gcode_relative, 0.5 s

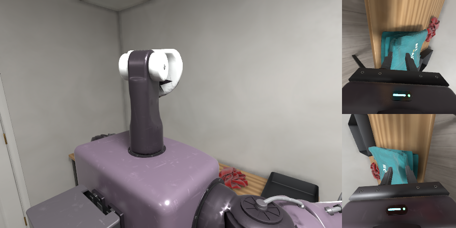R 420 -136 110, 74 3 -67, -67 -2 -74, 36. L 411 62 111, 74 2 -68, 67 2 74, 36. Base. Camera -179 -269 779, 74 63 -24, 65 -76 0

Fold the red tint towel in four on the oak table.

T1 G91 G1 X-20.3 Y-1.4 Z20.8
T2 G91 G1 X-20.8 Y1.0 Z21.5 A-0.2 B-0.1 C-0.1 S35.6
